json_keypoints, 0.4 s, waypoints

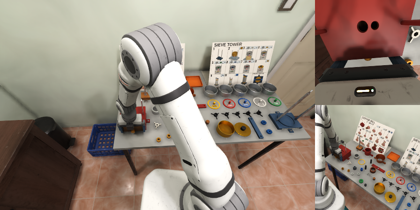R 379 324 30, 0 0 -100, 13 -99 0, 110. Base. Camera 0 157 731, 63 5 -78, 8 -100 0
{"arm": {"points": [379.3, 323.5, 150.3, 370.3, 388.0, 30.3, 387.8, 259.1, 30.2]}, "base": [0.0, 0.0, 0.000]}

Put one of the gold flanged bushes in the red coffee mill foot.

{"arm": {"points": [366.3, 316.4, 210.0, 360.9, 381.2, 90.1, 371.5, 251.7, 90.0]}, "base": [-0.1, 0.0, -0.001]}
